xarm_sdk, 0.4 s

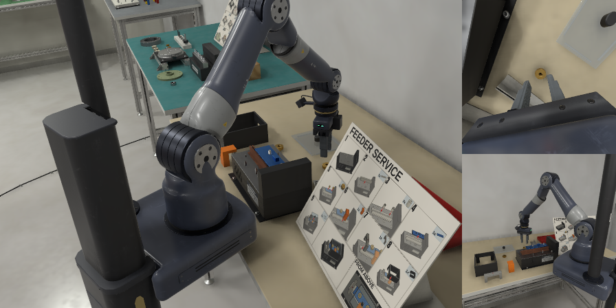R 560 23 919, 0 0 -100, 91 42 0, 36. Base. Camera -449 -792 1629, 54 69 -48, 75 -66 -10
arm.set_servo_cartesian([559.8, 22.7, 918.6, 179.9, 0.0, 114.6])
arm.set_gripper_position(276)
base.move(0.0, 0.0, 0.0)

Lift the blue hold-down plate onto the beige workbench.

arm.set_servo_cartesian([494.1, 32.9, 991.3, 179.8, 0.1, 89.9])
arm.set_gripper_position(220)
base.move(0.0, 0.1, 0.0)
